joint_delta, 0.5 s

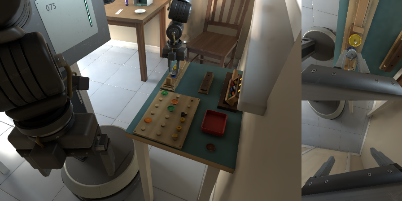R joints 132 46 -126 110 -77 24 -150, 480 -370 272, 0 0 -100, 88 47 0, 110. L joints 99 49 -124 130 -65 -13 80, 378 325 51, 0 0 -100, 100 7 0, 31. Torso joints 689. Camera 696 -455 588, -39 64 -66, 88 48 -5

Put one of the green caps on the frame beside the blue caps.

R500501500501500500500500 L517500505513489514515512
